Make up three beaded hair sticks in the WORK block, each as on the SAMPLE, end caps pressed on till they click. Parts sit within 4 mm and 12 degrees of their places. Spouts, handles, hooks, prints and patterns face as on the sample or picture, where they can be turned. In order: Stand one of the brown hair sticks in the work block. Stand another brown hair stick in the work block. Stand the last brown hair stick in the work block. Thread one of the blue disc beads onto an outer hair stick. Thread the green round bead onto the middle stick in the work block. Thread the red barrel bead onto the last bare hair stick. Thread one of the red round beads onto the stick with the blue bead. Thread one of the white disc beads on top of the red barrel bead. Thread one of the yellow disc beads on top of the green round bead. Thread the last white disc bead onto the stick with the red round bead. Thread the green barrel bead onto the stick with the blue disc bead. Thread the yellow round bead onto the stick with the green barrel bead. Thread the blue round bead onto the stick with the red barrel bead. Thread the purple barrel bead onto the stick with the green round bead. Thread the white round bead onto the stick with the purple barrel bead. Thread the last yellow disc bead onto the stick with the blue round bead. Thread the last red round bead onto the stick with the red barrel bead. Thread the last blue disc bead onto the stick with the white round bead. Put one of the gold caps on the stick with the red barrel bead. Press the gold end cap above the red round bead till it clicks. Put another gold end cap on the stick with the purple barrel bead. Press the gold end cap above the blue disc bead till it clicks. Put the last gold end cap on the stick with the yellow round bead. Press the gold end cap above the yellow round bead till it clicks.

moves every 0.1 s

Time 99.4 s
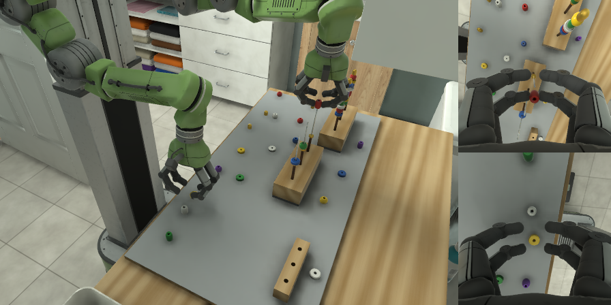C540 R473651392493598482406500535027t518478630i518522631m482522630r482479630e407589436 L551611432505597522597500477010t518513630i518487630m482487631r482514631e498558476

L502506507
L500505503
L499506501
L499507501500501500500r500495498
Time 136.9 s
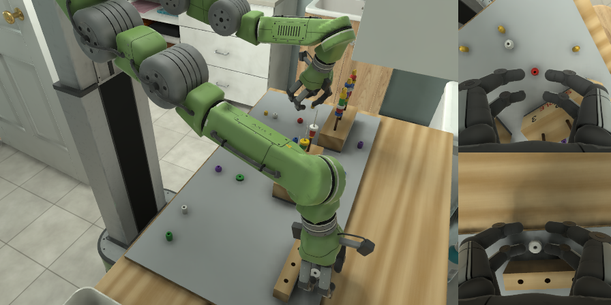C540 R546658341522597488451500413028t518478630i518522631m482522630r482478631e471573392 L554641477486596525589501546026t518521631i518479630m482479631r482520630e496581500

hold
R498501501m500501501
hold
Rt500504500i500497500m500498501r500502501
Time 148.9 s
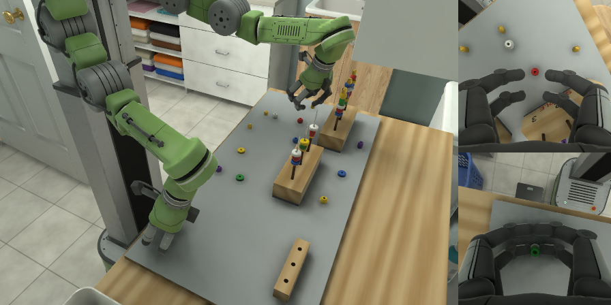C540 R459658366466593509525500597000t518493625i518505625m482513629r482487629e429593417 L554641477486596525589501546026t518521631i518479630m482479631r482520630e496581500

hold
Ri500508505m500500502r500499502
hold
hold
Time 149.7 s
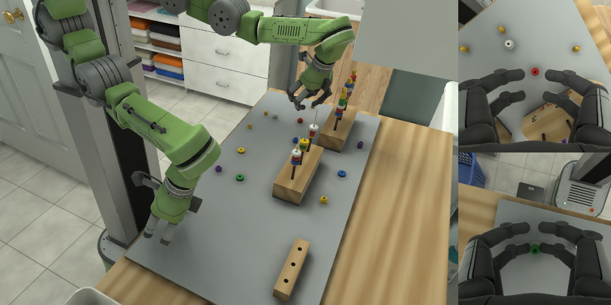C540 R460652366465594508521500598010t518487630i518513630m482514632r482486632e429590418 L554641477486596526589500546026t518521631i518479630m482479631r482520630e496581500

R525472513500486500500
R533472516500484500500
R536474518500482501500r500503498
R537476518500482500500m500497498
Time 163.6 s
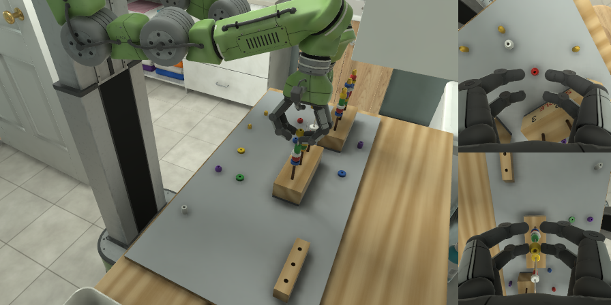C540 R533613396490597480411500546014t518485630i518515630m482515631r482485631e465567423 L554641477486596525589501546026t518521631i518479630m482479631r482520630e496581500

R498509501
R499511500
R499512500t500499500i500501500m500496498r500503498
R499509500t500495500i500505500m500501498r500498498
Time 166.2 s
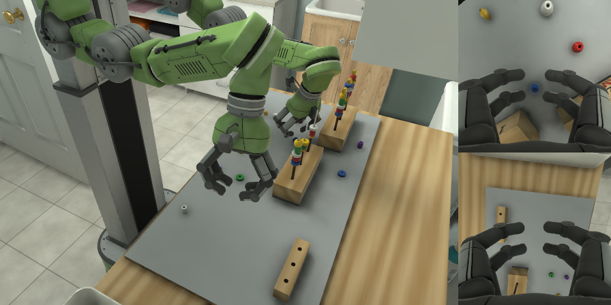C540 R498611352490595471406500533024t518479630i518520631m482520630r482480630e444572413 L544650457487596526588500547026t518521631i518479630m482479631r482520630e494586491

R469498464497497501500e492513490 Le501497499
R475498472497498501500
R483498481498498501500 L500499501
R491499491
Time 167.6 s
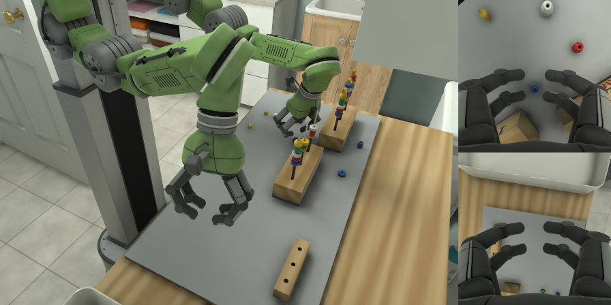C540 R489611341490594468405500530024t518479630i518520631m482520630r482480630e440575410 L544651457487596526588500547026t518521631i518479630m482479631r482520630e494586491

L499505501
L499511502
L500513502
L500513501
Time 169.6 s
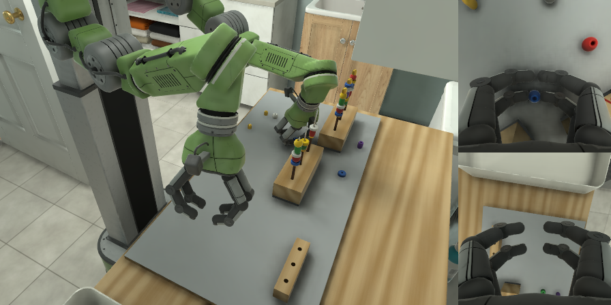C540 R489611341490594468405500530024t518479630i518520631m482520630r482480630e440575410 L544659457487596526588500547007t518513629i518490629m482485631r482516631e494589491

Lt500502502
hold
Lm500501500
Lr500499500
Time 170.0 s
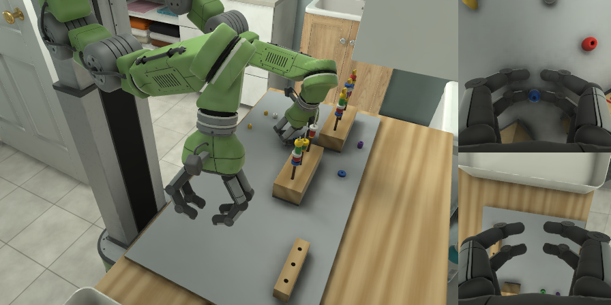C540 R489611341490594468405500530024t518479630i518520631m482520630r482480630e440575410 L544659457487596526588499547013t518515631i518486630m482484631r482516631e494589491

hold
hold
L499496502m500502500r500498500
L499488502
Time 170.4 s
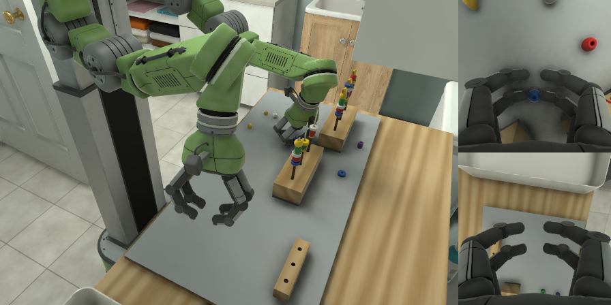C540 R489611341490594468405500530024t518479630i518520631m482520630r482480630e440575410 L544658457487596526589500547013t518515631i518486631m482484631r482516632e494589491

L500479501500503500500r500498499
R499499502 L501472500500508500500m500502499
L501468498500513500500
L502463495500516500500m500503498r500498499
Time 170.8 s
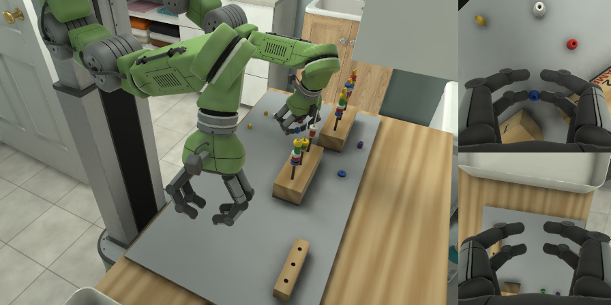C540 R489611341490594468405500530024t518479630i518520631m482520630r482480630e440575410 L544647457490596527593499536013t518515631i518486631m482484632r482516631e493584491

L502462491501518501500
L503461489501518501500r500497498
L504463487500518500500
L504463486500518500500
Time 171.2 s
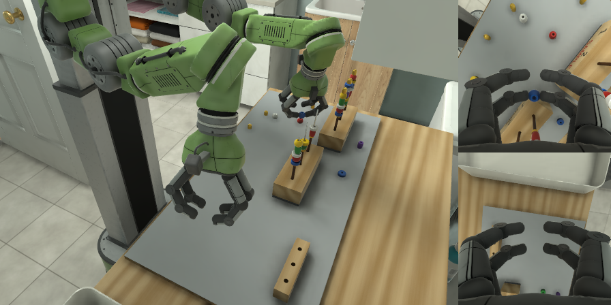C540 R489611341490594468405500530024t518479630i518520631m482520630r482480630e440575410 L546631452497596529599500510013t518515631i518486631m482485631r482515631e493574488

L503463485501518500500m500503498
L503464483500517500500
L504466480500517500500
L504468477500517500500
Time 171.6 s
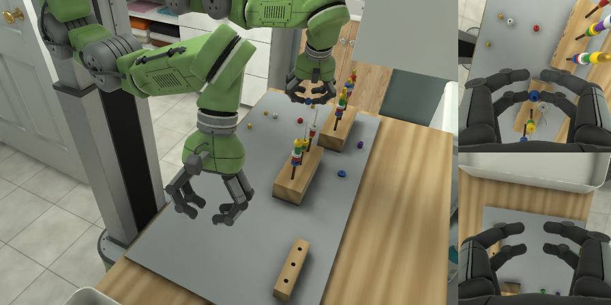C540 R489611341490594468405500530024t518479630i518520631m482520630r482480630e440575410 L548615444505596529599500483013t518515631i518486631m482485631r482515631e494563483

L505473473500518500500
Re501499499 L505480469500517500500m500504499r500497498e507488477
L504491473500515500500
L502504483499511500500
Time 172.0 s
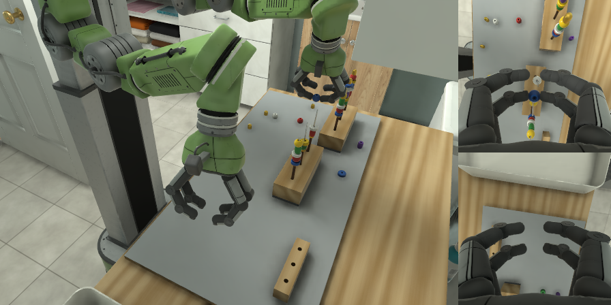C540 R489611341490594468405500530024t518479630i518520631m482520630r482480630e440575410 L551607431512595528591501459013t518515631i518486631m482485631r482515630e496557474

L501507493499506500500
hold
L500500502499501499500m500504498r500496499
hold
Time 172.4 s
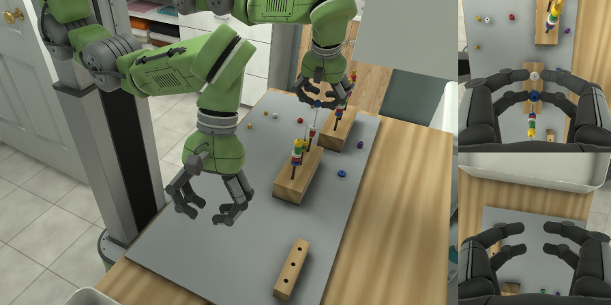C540 R489611341490594468405500530024t518479630i518520631m482520630r482480630e440575410 L551609429514595526589500454013t518515631i518486631m482485631r482515630e496559473

hold
hold
L501502506
L504505510
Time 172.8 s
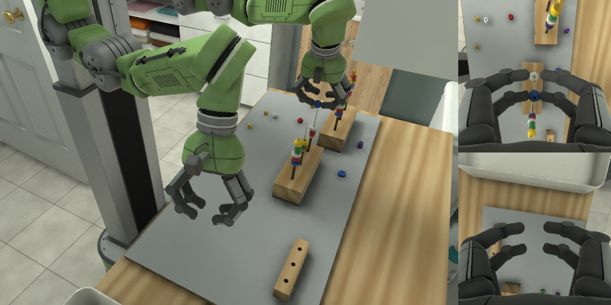C540 R489611341490594468405500530024t518479630i518520631m482520630r482480630e440575410 L552609429514595526589500454013t518515631i518486631m482485631r482515631e496560474

L504507511
L503506509
L502506506
L500506503r500495498
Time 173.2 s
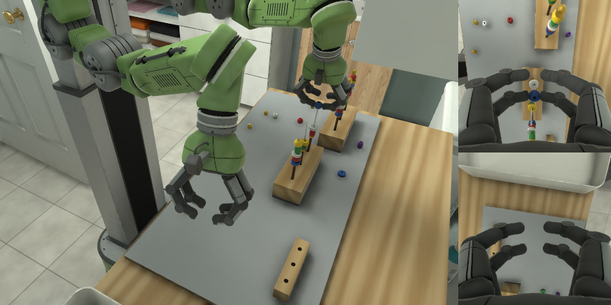C540 R489611341490594468405500530024t518479630i518520631m482520630r482480630e440575410 L553612432514596526589500454013t518515631i518486631m482485631r482515631e496562476

L499507501
L499509501
L499516501
L499522502
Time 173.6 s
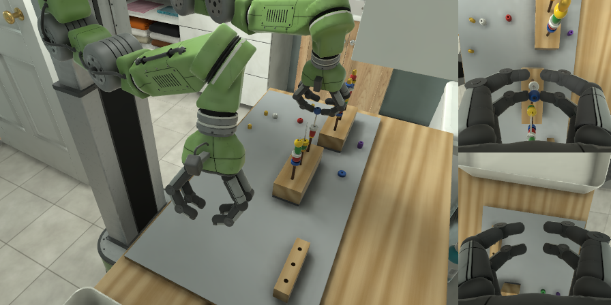C540 R489611341490594468405500530024t518479630i518520631m482520630r482480630e440575410 L553616432514596526589500454013t518515631i518486631m482485631r482515631e496565476

L499523502
L499518501t500503500i500497500m500501498r500498498
L499509501t500505500i500494500m500498498r500502498
Lt500505500i500495500m500497498
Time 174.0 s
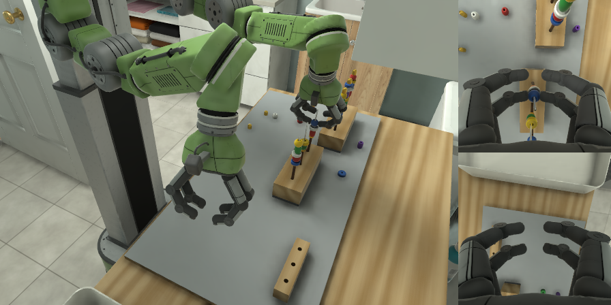C540 R489611341490594468405500530024t518479630i518520631m482520630r482480630e440575410 L553625432514595526589500454018t518517631i518483631m482484630r482516630e496570476

L499500502m500497499r500503499
Lm500497500r500503500
Lm500498501r500503501
Lm500499502
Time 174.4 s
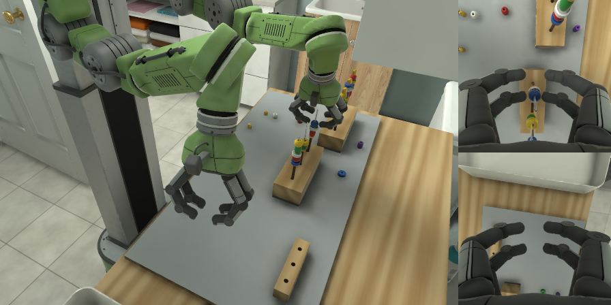C540 R489611341490594468405500530024t518479630i518520631m482520630r482480630e440575410 L553625433514596526589500454024t518520631i518480631m482481629r482519629e496570476

Lr500501501
hold
L499499501
hold
L499497501
L500489502
L500478502t500499500m500501500
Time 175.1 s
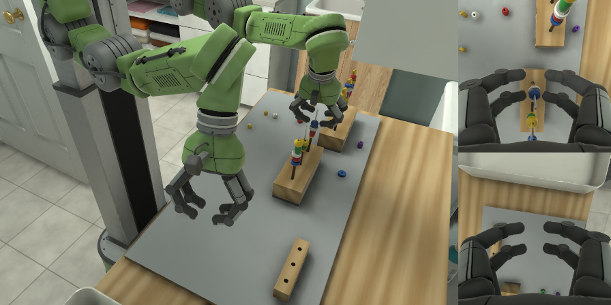C540 R489611341490594468405500530024t518479630i518520631m482520630r482480630e440575410 L553625432514595526589500454024t518520631i518480631m482480631r482520630e496569476

L501465501500503500500i500501500r500499501
L503458501500506501500
L514465501499511501500r500499500
L527480501499516501500
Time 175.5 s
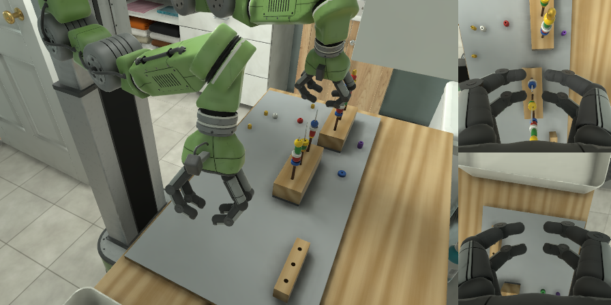C540 R489611341490594468405500530024t518479630i518520631m482520630r482480630e440575410 L555610432515596525585500448023t518519631i518481631m482481631r482519631e497560476

L536497501499518501500
L539509501498518501500
L540516501498519501500
L538518502498519501500
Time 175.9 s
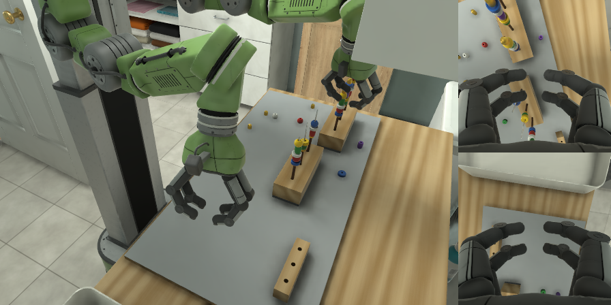C540 R489611341490594468405500530024t518479630i518520631m482520630r482480630e440575410 L573611432519597518566501425022t518519631i518481631m482481631r482519631e506559475

L535520503498519501500
L533522505498518501500
L531524509498518500500
L528526513498518500500
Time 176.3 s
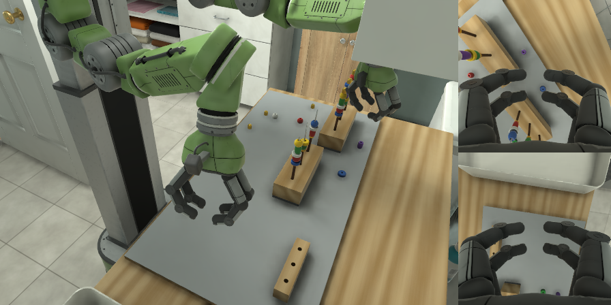C540 R489611341490594468405500530024t518479630i518520631m482520630r482480630e440575410 L586619433520597512546501411022t518519631i518481631m482481631r482519631e515560476

L522528517498518501500
L516530521499519501500
L511532523499519501500e506512515
L507533521499518501500
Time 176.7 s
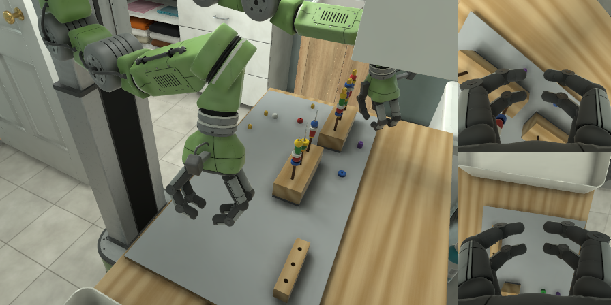C540 R489611341490594468405500530024t518479630i518520631m482520630r482480630e440575410 L596633441520598504516501401022t518519631i518481631m482481631r482519631e519565482

L504535516499518501500
L503535511499517501500
L501529507500514501500
L500520502500510501500
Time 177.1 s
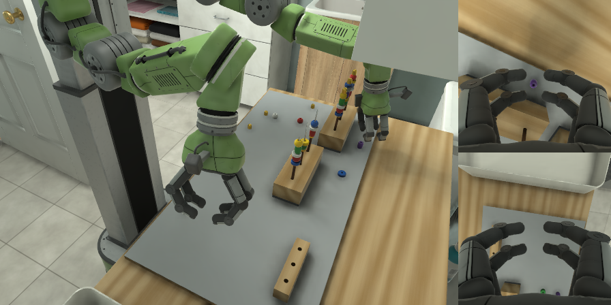C540 R489611341490594468405500530024t518479630i518520631m482520630r482480630e440575410 L597647446518598499494500400022t518519631i518481631m482481631r482519631e521569485

Re502499499 L499510501e503507500
hold
L498499502
hold
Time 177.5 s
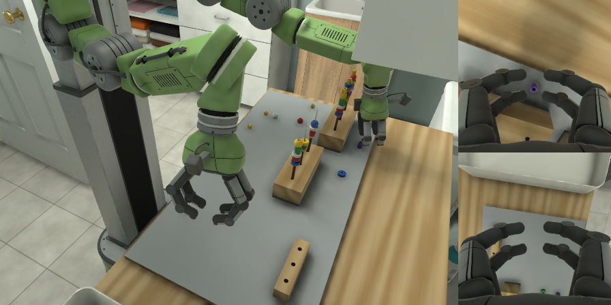C540 R489611341490594468405500530024t518479630i518520631m482520630r482480630e440575410 L598651446517598498487500401022t518519631i518481631m482481631r482519631e521571485

hold
hold
L499507501
L499516501
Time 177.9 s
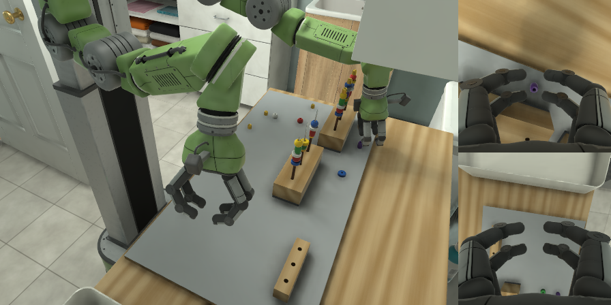C540 R489611341490594468405500530024t518479630i518520631m482520630r482480630e440575410 L598652446517598498488500401022t518519631i518481631m482481631r482519631e522571485

L499517501
L499514501
L498508501
hold
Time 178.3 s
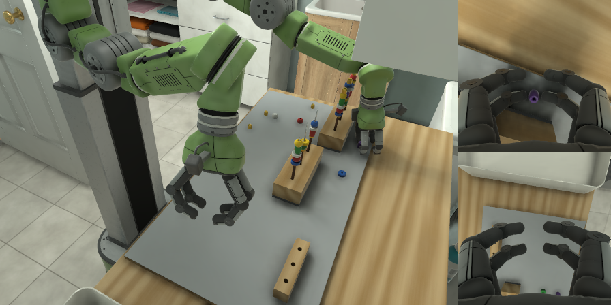C540 R489611341490594468405500530024t518479630i518520631m482520630r482480630e440575410 L598659446517599498488500401022t518519631i518481631m482481631r482519631e524570484

hold
Lt500497500i500503500m500503500r500497500
Lt500495500i500505500m500505500r500495500
Li500505500m500505500r500495500
